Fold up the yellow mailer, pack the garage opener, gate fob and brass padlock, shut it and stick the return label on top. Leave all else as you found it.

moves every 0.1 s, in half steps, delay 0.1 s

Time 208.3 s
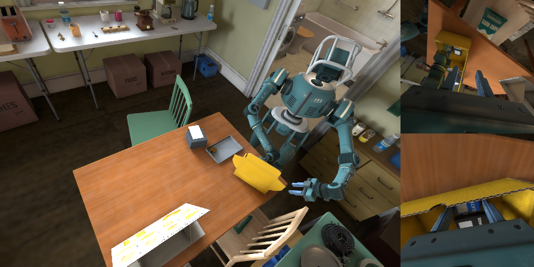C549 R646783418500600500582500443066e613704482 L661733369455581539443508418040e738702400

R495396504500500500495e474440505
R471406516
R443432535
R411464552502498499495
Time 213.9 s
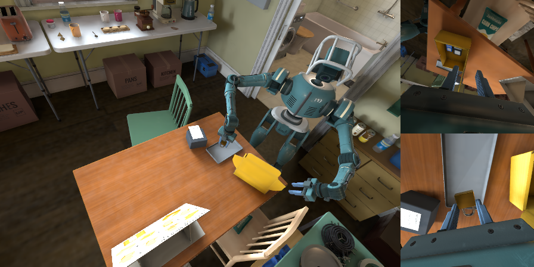C549 R582760451500600500583500444039e582688526 L661733369455581539443508418040e738702400

R607500430 L500500500
R605500423
R602500421
R599500422e548504412
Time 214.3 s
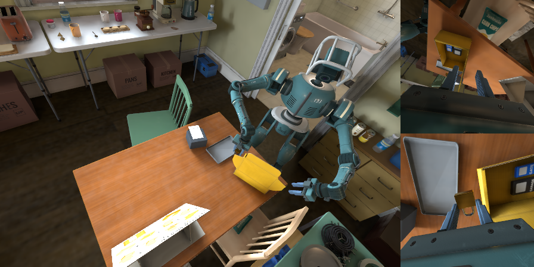C549 R605760437500600500583500444039e587689511 L661733369455581539443508418040e738702400

R595504425e553504416
R573522442500500500500e549514432
R546544464e538526456
R520566484e525534476
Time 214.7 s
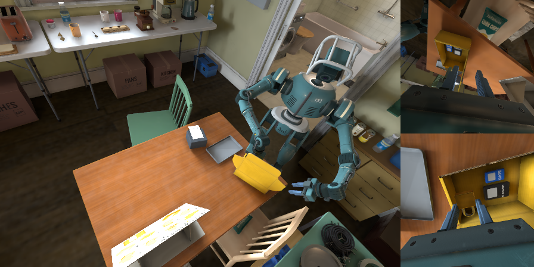C549 R622764423500600500583501444039e597691494 L661733369455581539443508418040e738702400

R507580494
R500576500
R498562501
R498546501
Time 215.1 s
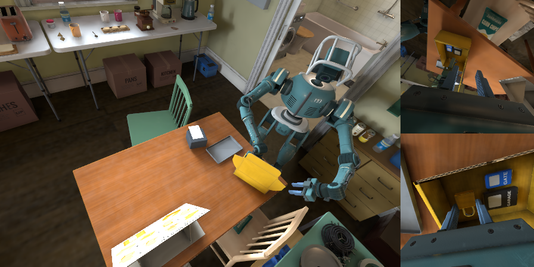C549 R624779422500600500583500444039e602699490 L661733369455581539443508418040e738702400

R500532500
R500514500
R500504500500500500510
hold
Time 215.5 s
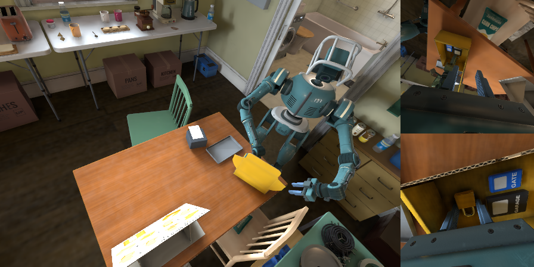C549 R624784422500600500583500444039e604703490 L661733369455581539443508418040e738702400

hold
hold
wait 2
R500474500
R500444500
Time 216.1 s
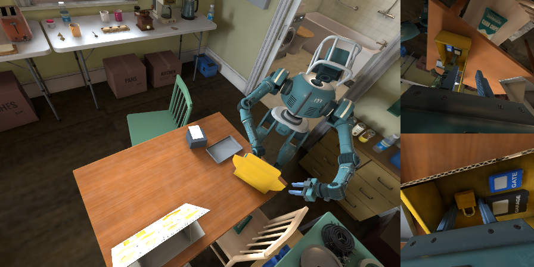C549 R624784422500600500583500444049e604703490 L661733369455581539443508418040e738702400

R500412500e479450508
R499398504499498498492e476440511
R487398512493484498500
R476414525486468496497
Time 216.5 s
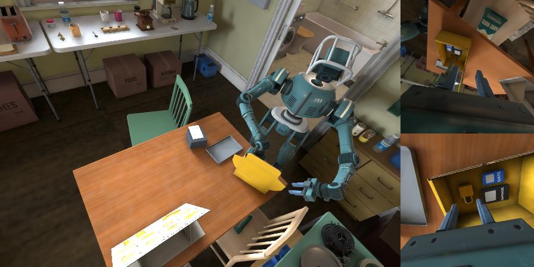C549 R623766423500600499584499445041e600694492 L661733369455581539443508418040e738702400

R467432536480454495500
R460444542476444494500
R456446544473440493500
R457448545473440493500
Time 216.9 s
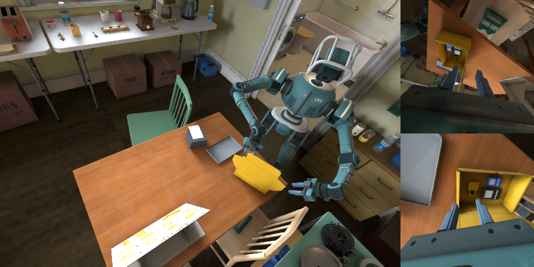C549 R616751430507599484597490478040e589688507 L661733369455581539443508418040e738702400

R459448547473440493500e467490599
R458450543473440493500
R452454520473438493500
R445466495474438495500
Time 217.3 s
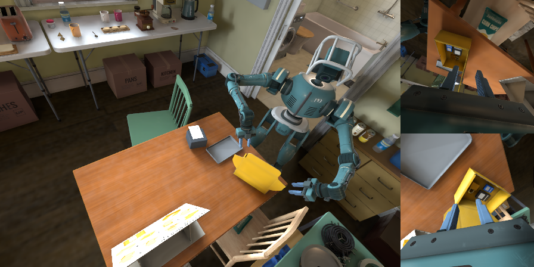C549 R607740439522593471596484523040e582686527 L661733369455581539443508418040e738702400

R436478466474438495500
R431484447474440495500
R433488440476444494500
R441492446478450496500
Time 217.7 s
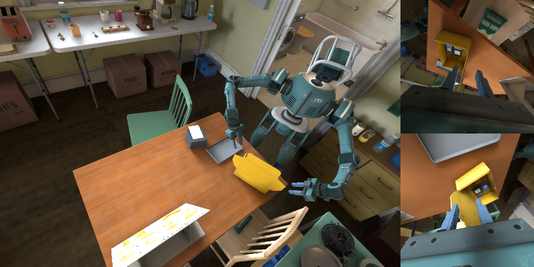C549 R593736431540586468576488564040e582690526 L661733369455581539443508418040e738702400

R456494461481460497500
R470496473487472497500
R484498486494486500500
hold
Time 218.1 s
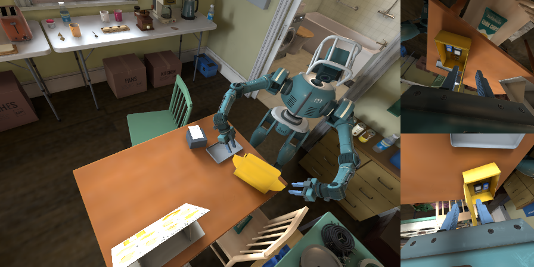C549 R585735424551581470557494582040e588691510 L661733369455581539443508418040e738702400

hold
hold
hold
hold
R503506497498500501490 L497508505498500501490
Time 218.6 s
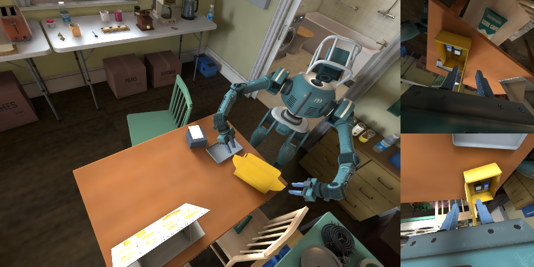C549 R585735424551581470556495582040e588691509 L661733369455581539443508418040e738702400

R508514492 L493516510497498503500
R515522487499500502500e501504498 L488526516497498503500
R519526486499500502488 L486530518495500504488
R518526489 L486530518
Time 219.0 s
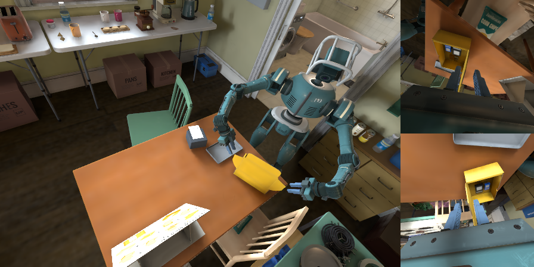C549 R586737422550581469556496583030e588692508 L660736371454581537444505418030e740705401

R516524489498500501500 L488528516497498503500
R513522488 L487526512
R514522490 L486524510500500500500
R512520492 L486520510
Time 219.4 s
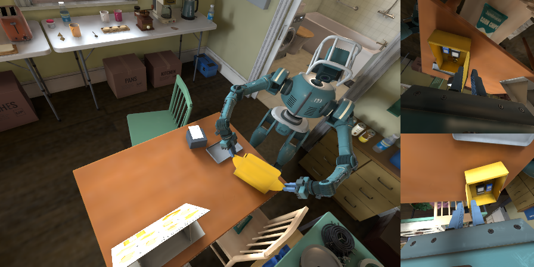C549 R590742420550581468556498583018e589694508 L657742374452581535444502417019e741709402

R511516495500500500482 L490518509500500500482
R505508496 L495510505
L498504501
R500500500
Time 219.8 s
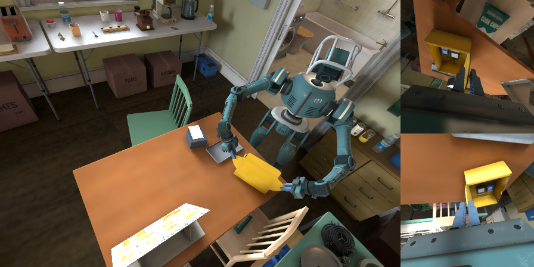C549 R592745419550581468556498583003e590696507 L655746376452581535444503417008e740711403

hold
hold
R500500500500502500500 L501500502500498500500
R503500503500514500500 L502500506499488498500
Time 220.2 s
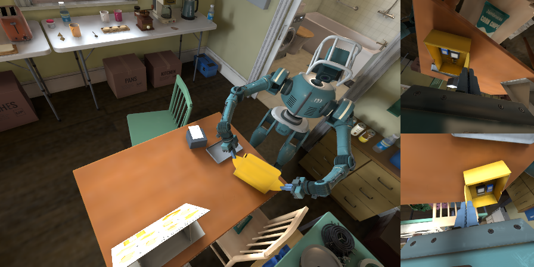C549 R592745419550581469556497583001e590696507 L655746376452581534444502417002e740711403

R506500507501526502500 L505500509499474498500
R509500510501536502500 L506500515499464498500e552514502
R514500513500542500500 L507500517499458498500e555512503
R516500512500546500500 L505500519501456498500e549510505
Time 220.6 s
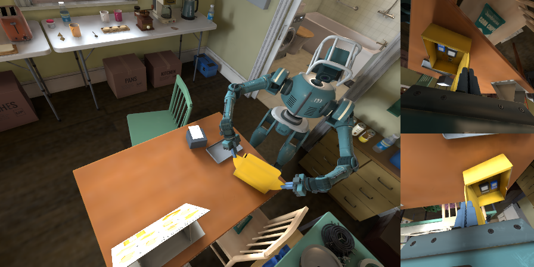C549 R593745420542581459572498570001e587697514 L656746378446581524462502408002e747713403

R515500510502546499500 L503500520501454498500
R517500508502544499500e488478537 L501500518501454498500
R517502508500544500500e490478530 L501500518499456498500
R519502507500546500500 L499500519499456498500
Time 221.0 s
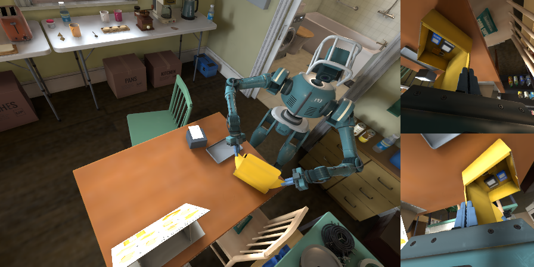C549 R597745422526582448591498542001e583694525 L657746382442581505494501400002e757716404

R521502507498546501500 L499502519498454501500
R521504507499544502500 L497502519498454501500
R521504507498544501500 L497502519498456501500
R520506505496544501500 L495502520497456503500
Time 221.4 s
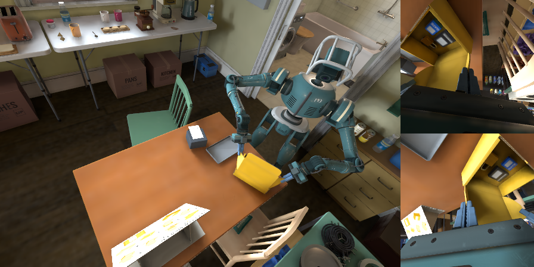C549 R601745424506581441599501511001e582691529 L657746386442580484526500404002e761718406

R519508503494544502500 L495504520497456503500
R521508502494544502500 L493504521495456505500
R521510502494544502500 L493506521495456505500
R519512503490542503500 L495508520494458508500
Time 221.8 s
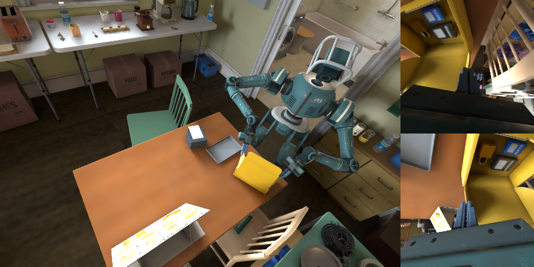C549 R605746425484577438598503478001e582693527 L656746390448577463556498417002e758722408

R520514505487540504500 L495510520491460513500
R520518505483540505500 L496512522490460515500
R521520507479538506500 L498514521486462518500
R519524509474532510500 L500520523481470522500
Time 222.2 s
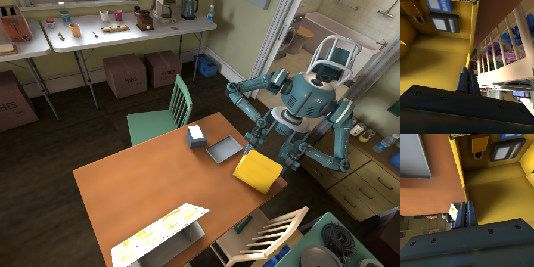C549 R610747426463568437587501451001e585700521 L655748395455568442578498437002e751730412

R516528512470524513500e521548486 L504524522478478525500e505536532
R513532515468516517500e520548497 L508528521474486526500e519532532
R511536516467508522500e519552503 L512532520470492527500e530530531
R507538517468504526500e521552509 L513534517468498526500
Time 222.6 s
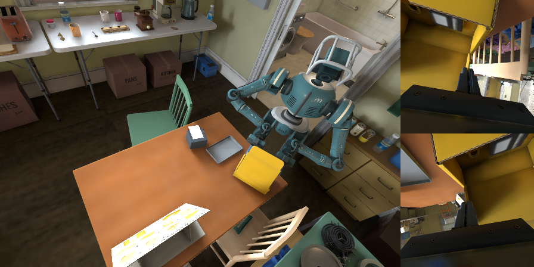C549 R614752428448547429579496439001e589710519 L656753399454546424586502449002e751738419

R504538515470500527500e521548509 L513534515467502524500
R500536515474498526500e519540507 L511532511470506519500
R499532511479498522500e518532503 L509528510473506516500
R495520505490500515500 L506518507486506510500
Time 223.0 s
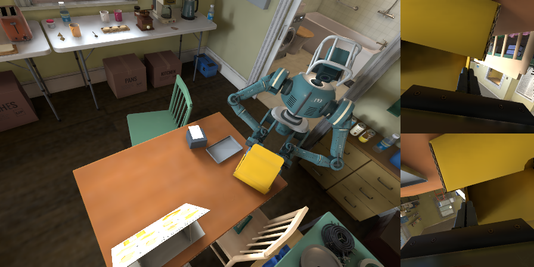C549 R616759432444519419581495442001e593720521 L658759402448519417585502447002e758743425

hold
R494504500
R493502498502504501500
hold
R493502498
L501502502502502501511
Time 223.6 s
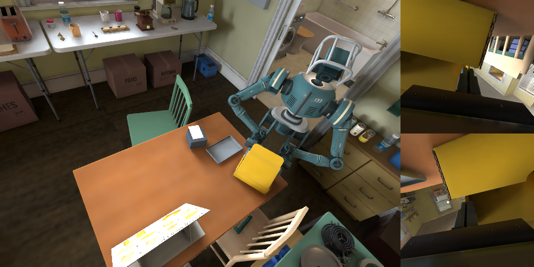C549 R616760432444513418582496443001e594722522 L659760403447513416584501446003e759743426

L502500499
L505500496500500500500
L505498495
L504498499
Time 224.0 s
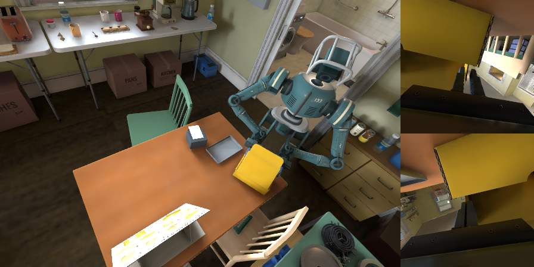C549 R616760432443514419582497442001e594722521 L659760402447513416585501447013e759743426

L510496514
L521494529
L528494542501502498500
L532492539500504494500
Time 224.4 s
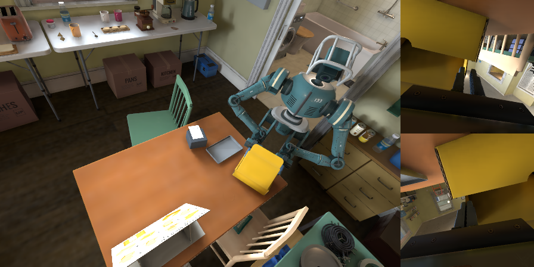C549 R616760432443514419582497442001e594722521 L662759407447513416584501446013e761743427

L533488520501514481500
L531486500501522468500
L532484481503530458500e557428444
L532484474505536451539e557410438
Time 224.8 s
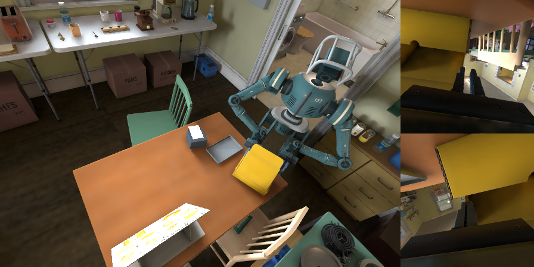C549 R616760432443514419581498442001e594722521 L669757410440524423577488437013e770739425

L534480472506538448500e554400441
L528474475506538448500
L515458481504536449500
L503444489504536449500
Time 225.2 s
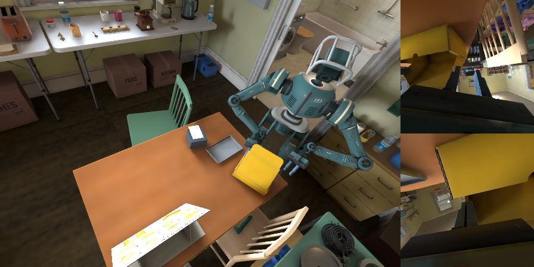C549 R616760432443513419581498442001e594723521 L676752404436549441549467419037e781720413

L496436495506538446500
L495434495506538446500
L496434495506538446500
L491434498506538448500
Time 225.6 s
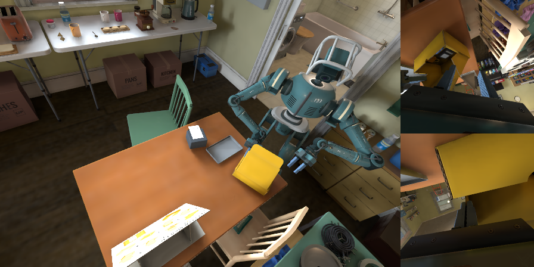C549 R616760432443513419581498442001e594723521 L675738403446573459512458410052e778703404

L467444509507536452500
L438458524506532455500
L415470536505528459500e348462483
L402476542504526462500e339458497
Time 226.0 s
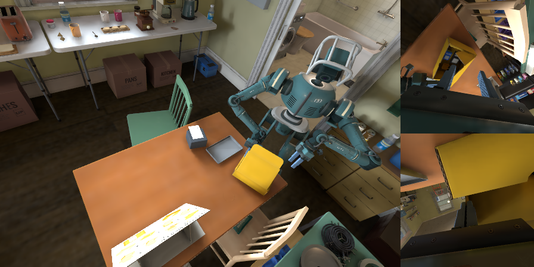C549 R616760432443513419581498442001e594723521 L666727405466590474476464410052e759693398

Re499502498 L395480542503524466500
L394486542502522470500
L389494540501516481500
L389512540501508489500
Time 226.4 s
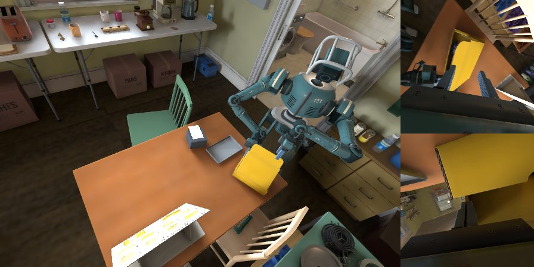C549 R616760432443514419581498442001e594722521 L644723414484597480453475415052e727684400

R500502500 L389518535500504494500
L397520533
L427526529500502500500
L458536522
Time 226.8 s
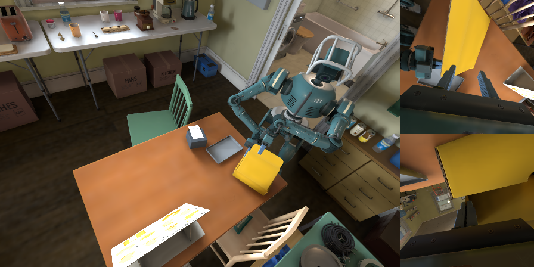C549 R616760432443513419581498442001e594722521 L623726422489597481449478417052e703683413

L486544518
L503548518
L511544516
L510542514500500500500
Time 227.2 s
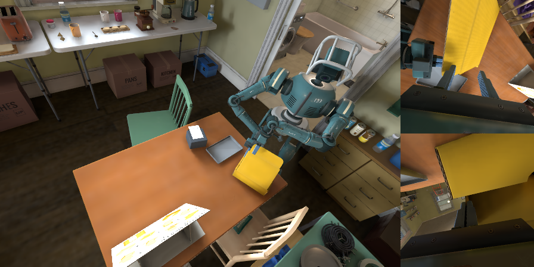C549 R616760432443513419581498442001e594722521 L620734426488597481449478417052e699687417

L510544512
L507546510
L503544503
L499544498
